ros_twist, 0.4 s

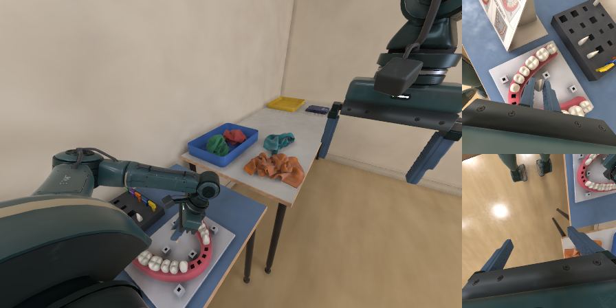R 417 6 493, 0 0 -100, 0 100 0, 110. L 266 382 158, -44 36 -82, 64 77 0, 17. Base. Camera 103 52 646, 70 49 -52, 58 -82 0

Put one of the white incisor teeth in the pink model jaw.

right_twist: {linear: {x: 0.000, y: 0.000, z: 0.000}, angular: {x: 0.00, y: 0.00, z: 0.00}}
right_gripper: {position: 0.110}
left_twist: {linear: {x: 0.058, y: -0.182, z: 0.000}, angular: {x: -0.01, y: 0.00, z: 0.31}}
left_gripper: {position: 0.013}
cmd_vel: {linear: {x: 0.000, y: 0.000}, angular: {z: 0.000}}
